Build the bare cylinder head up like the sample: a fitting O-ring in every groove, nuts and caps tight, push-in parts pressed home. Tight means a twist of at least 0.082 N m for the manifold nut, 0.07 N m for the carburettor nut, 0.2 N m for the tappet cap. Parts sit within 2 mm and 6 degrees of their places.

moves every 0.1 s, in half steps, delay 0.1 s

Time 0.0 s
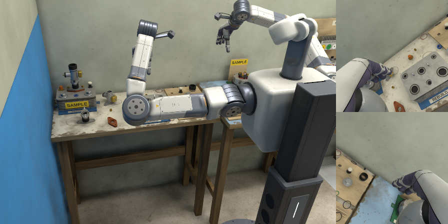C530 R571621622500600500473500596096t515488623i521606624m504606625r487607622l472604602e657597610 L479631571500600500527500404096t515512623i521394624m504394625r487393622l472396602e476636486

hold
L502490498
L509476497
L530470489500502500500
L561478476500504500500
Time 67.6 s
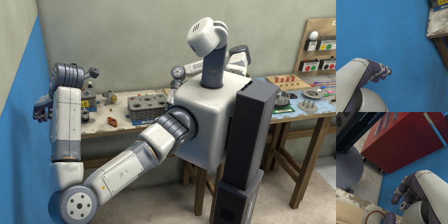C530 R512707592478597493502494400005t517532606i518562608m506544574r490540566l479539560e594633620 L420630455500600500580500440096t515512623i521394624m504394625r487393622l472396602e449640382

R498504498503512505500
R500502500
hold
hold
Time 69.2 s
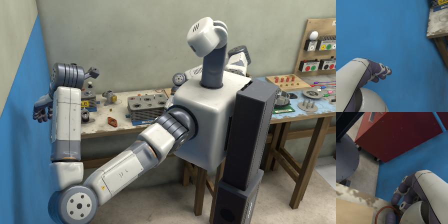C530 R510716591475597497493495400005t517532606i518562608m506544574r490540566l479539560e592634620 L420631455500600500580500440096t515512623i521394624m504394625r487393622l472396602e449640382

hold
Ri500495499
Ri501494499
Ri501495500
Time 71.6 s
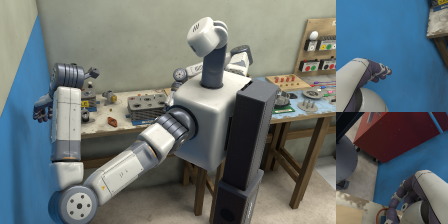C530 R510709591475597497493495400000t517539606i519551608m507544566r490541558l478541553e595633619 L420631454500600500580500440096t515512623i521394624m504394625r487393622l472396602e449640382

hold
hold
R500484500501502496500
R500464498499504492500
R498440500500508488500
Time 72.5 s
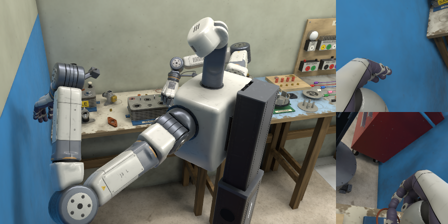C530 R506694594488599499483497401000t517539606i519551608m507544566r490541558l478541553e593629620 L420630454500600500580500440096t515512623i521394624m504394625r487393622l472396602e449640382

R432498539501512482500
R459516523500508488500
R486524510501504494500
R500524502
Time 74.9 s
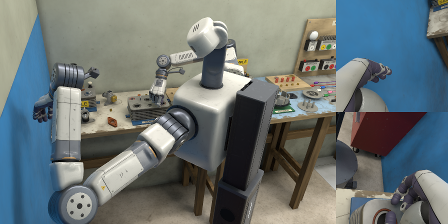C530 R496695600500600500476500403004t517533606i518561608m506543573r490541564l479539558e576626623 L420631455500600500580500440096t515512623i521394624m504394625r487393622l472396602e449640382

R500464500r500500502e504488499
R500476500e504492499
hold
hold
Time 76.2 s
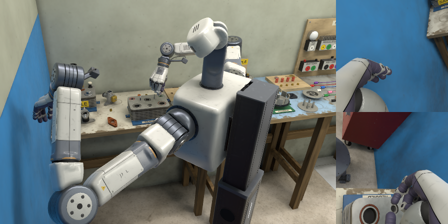C530 R495681607495600506465504406005t517533606i518562608m506543574r490541566l478539559e582623622 L420630454500600500580500440096t515512623i521394624m504394625r487393622l472396602e449640382

R488534607514524515500e508508499
R488536607515526517500e508510499
R488538605515526517500e504514501
R488536605513524517500e498514502
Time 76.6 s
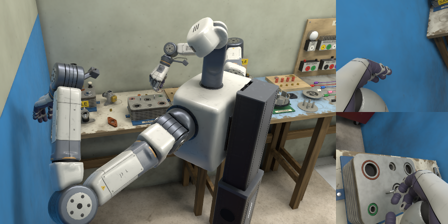C530 R492687629487598517449508414005t517533606i518562608m506543574r490541566l478539559e584625622 L420631455500600500580500440096t515512623i521394624m504394625r487393622l472396602e449640382

R488536605513524518500e493516503
R488538607513524520500
R488538605513524520500
R488536604511524520500
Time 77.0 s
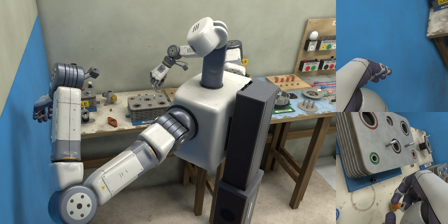C530 R489694651479594528434508425005t517533606i518562608m506543574r490541566l478539559e583628622 L420631455500600500580500440096t515512623i521394624m504394625r487393622l472396602e449640382

R487536599511522520500
R489538585509520518500
R491540565507516515500
R495538544506512513500
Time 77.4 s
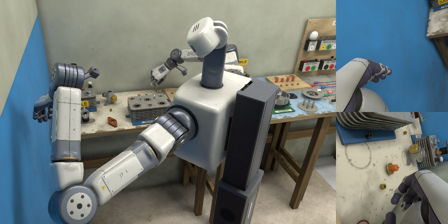C530 R487702671473588538423503437005t517533606i518562608m506543574r490541566l478539559e578634623 L420631455500600500580500440096t515512623i521394624m504394625r487393622l472396602e449640382

R496532524505508509500
R499520508503504505500
hold
hold
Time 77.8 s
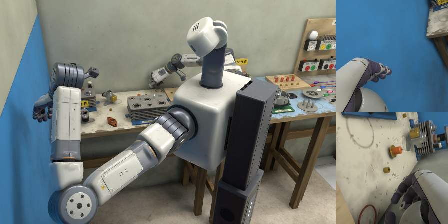C530 R486708677469585543419500442005t517533606i518562608m506543574r490541566l478539559e576639623 L420630455500600500580500440096t515512623i521394624m504394625r487393622l472396602e449640382

hold
hold
R500512502
R502526502
R500534500
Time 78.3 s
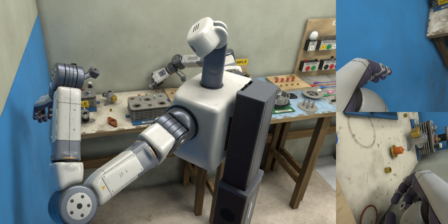C530 R486709677469585543419500442005t517533606i518562608m506543574r490541566l478539559e576640623 L420630454500600500580500440096t515512623i521394624m504394625r487393622l472396602e449640382

R500532498
R500524500
R500516500
R498508500
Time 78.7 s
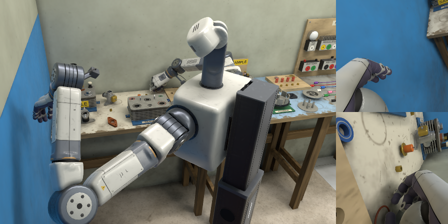C530 R486715677469585543419500442005t517533606i518562608m506543574r490541566l478539559e575643623 L420631455500600500580500440096t515512623i521394624m504394625r487393622l472396602e449640382

hold
hold
Ri499501501
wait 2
R502502500
Rt500505501i500496501
Rt500505500
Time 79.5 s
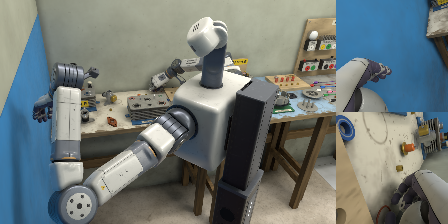C530 R486715677469585543419500442005t517532606i518561607m506543574r490541566l478539559e574644623 L420631454500600500580500440096t515512623i521394624m504394625r487393622l472396602e449640382

Ri500495500
Ri501495500
Ri501495500
Rt500496500i500495500
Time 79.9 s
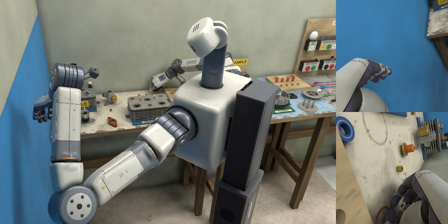C530 R486715677469585543419500442000t517537606i518557608m506543574r490541566l478539559e574644623 L420631454500600500580500440096t515512623i521394624m504394625r487393622l472396602e449640382

Rt501497500i500499500
Rt500501499i500498499m500500499r500500499l500500499
Rt501505498i501497498m500500497r500500497l501500497
hold
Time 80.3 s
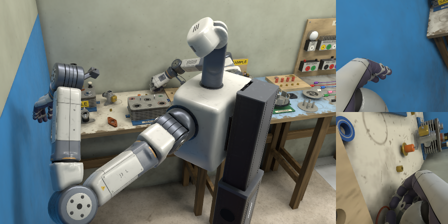C530 R486715677469585543419500442000t518536606i519553607m506543573r490541566l478539559e574644623 L420631454500600500580500440096t515512623i521394624m504394625r487393622l472396602e449640382

Rt500504499i500497499m500500497r500500497l501501497
Rm500500497r500500497l501501498
Rm500500497l500500498
Ri501497499m500500497r500500497l500500498
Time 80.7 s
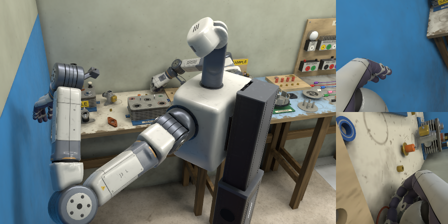C530 R486715677469585543419500442000t518539605i519552607m506543570r490541562l479540556e574644623 L420631454500600500580500440096t515512623i521394624m504394625r487393622l472396602e449640382

Rt501503499m500500497l500500498
Rm500500497r500501497l500501498
Rm500500497l500501498
R500502500i500496498r500501497
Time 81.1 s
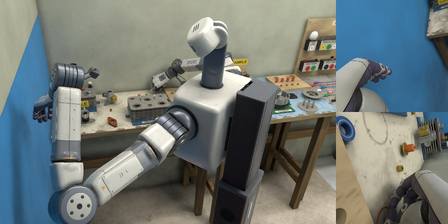C530 R486715677469585543419500442000t518539605i520552607m506543566r490541559l479540553e574643623 L420631454500600500580500440096t515512623i521394624m504394625r487393622l472396602e449640382

R500498500m500501498l500501499
R500490500
R500480500t500503499m500501499r499501499l500501499
R500474500t500502499i500498499m500501501r499501500l500500501
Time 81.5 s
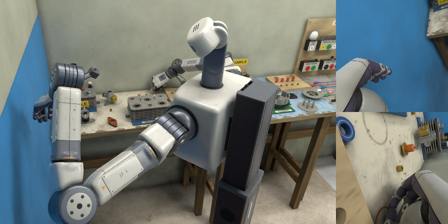C530 R486715677469585543419500442000t518539606i519551607m506544563r490542557l478541552e575643623 L420631455500600500580500440096t515512623i521394624m504394625r487393622l472396602e449640382

R500472500m500500503r500500502
R498476500r500499503l501499503
R500486500m500499503
R500494500r500500502l501499502
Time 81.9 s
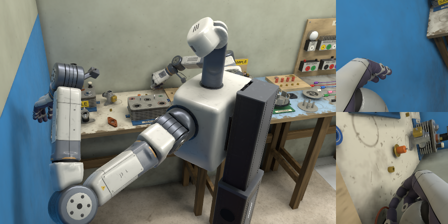C530 R486709677469585543419500442000t518539606i519551607m506544566r490541559l478541553e576641623 L420630454500600500580500440096t515512623i521394624m504394625r487393622l472396602e449640382

Rm500500502
hold
hold
R497488495
R494474485
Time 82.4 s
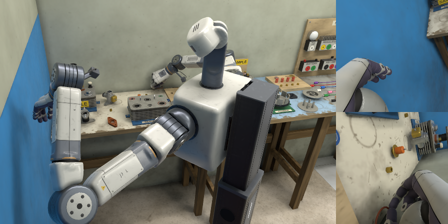C530 R486709677469585543419500442000t518539606i519551607m506544568r490542560l479540555e577641623 L420630455500600500580500440096t515512623i521394624m504394625r487393622l472396602e449640382

R490464466
R483462444
R475462421498500500500
R470464405
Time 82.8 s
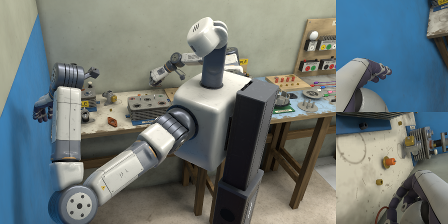C530 R483702669469585543419500442000t518539606i519551607m506544568r490542560l479540555e581637623 L420630455500600500580500440096t515512623i521394624m504394625r487393622l472396602e449640382

R467466395
R466466393e511468498 Le500500500
R466466393e498466500
R464466392498500500500
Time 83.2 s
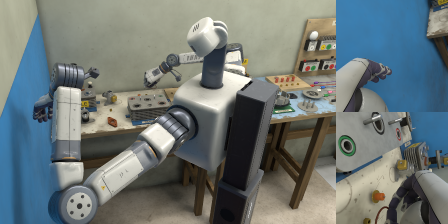C530 R477695648470585543419500442000t518539606i519551607m506544568r490542560l479540555e585631622 L420630455500600500580500440096t515512623i521394624m504394625r487393622l472396602e449640382

R466468393
R466468393
R466468393498500500500
R466468393e459474503
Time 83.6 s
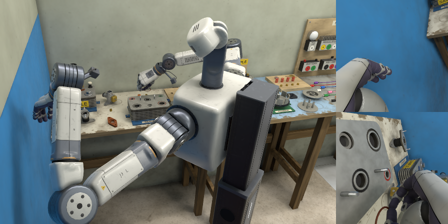C530 R469687623470586542419500442000t518539606i519551607m506544568r490542560l479540555e581625622 L420630455500600500580500440096t515512623i521394624m504394625r487393622l472396602e449640382

R464468392e453470502
R466476393498500500500e445476501
R468496401e443498502
R472518414e439508502
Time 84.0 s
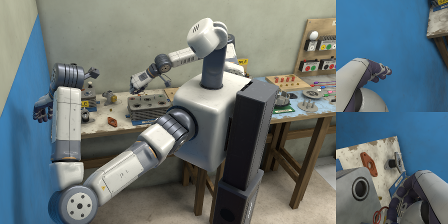C530 R463682604470586542419500442000t518539606i519551607m506544568r490542560l479540555e573621623 L420631454500600500580500440096t515512623i521394624m504394625r487393622l472396602e449640381

R483544446
R494558479498500500500
R500550498
R502536502
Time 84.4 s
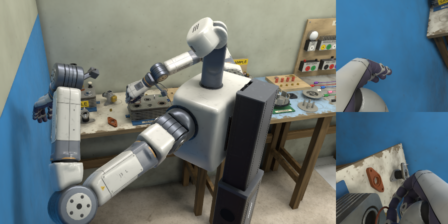C530 R460691595470586541419500442000t518539606i519551607m506544568r490542560l479540555e565624623 L420631454500600500580500440096t515512623i521394624m504394625r487393622l472396602e449640382

R500522502500500500500
R500514500
R500506500
hold
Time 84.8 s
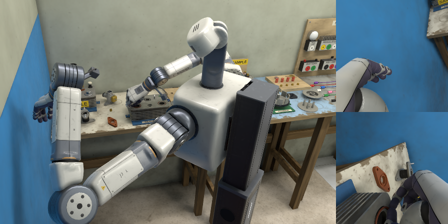C530 R460695595470586541419499442000t518539606i519551607m506544568r490542560l479540555e564627623 L420631454500600500580500440096t515512623i521394624m504394625r487393622l472396602e449640382

hold
hold
Rt500501500i500499500
hold
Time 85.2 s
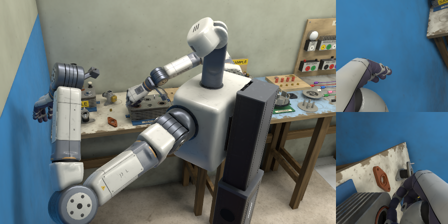C530 R460695595470586541419499442000t518539606i519551607m506544568r490542560l479540555e564627623 L420630455500600500580500440096t515512623i521394624m504394625r487393622l472396602e449640382

Rt500495500i499507500m500500502r500500501l500500501
Rt500495500i499509500m500499503r500500502l500500502
Rm500499504r500500503
Rm500499503l500500502
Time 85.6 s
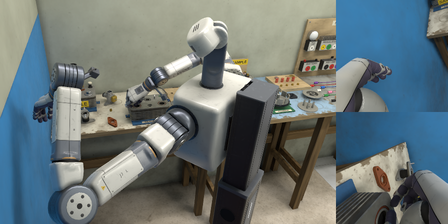C530 R460695595470586541419499442001t518535606i518558607m506543570r490542562l478540556e564627623 L420631455500600500580500440096t515512623i521394624m504394625r487393622l472396602e449640382

R500498500m500500502r500500502l500500502
R500488500m500501502r500500502
R500474500
R500464498r500499501l500499501
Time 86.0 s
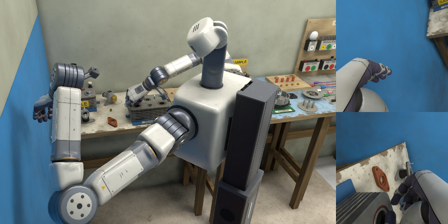C530 R460694595470586541419499442003t518534606i518560607m506543573r490541564l478540558e564627623 L420631455500600500580500440096t515512623i521394624m504394625r487393622l472396602e449640382

R500462498r500499501
R500476500m500500501
Rl501500501
Rr500500501
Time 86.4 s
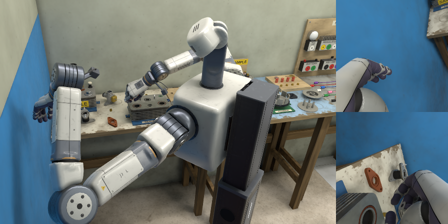C530 R460688595470586541419499442003t518534606i518561607m507544574r490541565l478539559e565624623 L420631454500600500580500440096t515512623i521394624m504394625r487393622l472396602e449640382

hold
hold
R496488497498500498500t499487500i498512500
R490478496496500497500t498482502i498518501
R471484491493500495500t497485501i498516500
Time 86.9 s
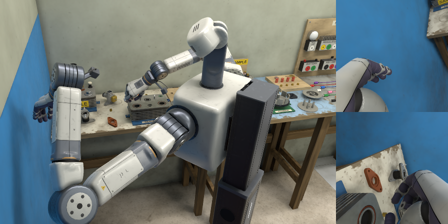C530 R459687595471587540419500442013t517527606i517567608m507544574r490541566l479539560e565623623 L420630455500600500580500440096t515512623i521394624m504394625r487393622l472396602e449640382

R450500483490498490500t498492501i499508500e437478491
R431520474484496487500t500497500
R422536470480496484500
R422550470478496484500
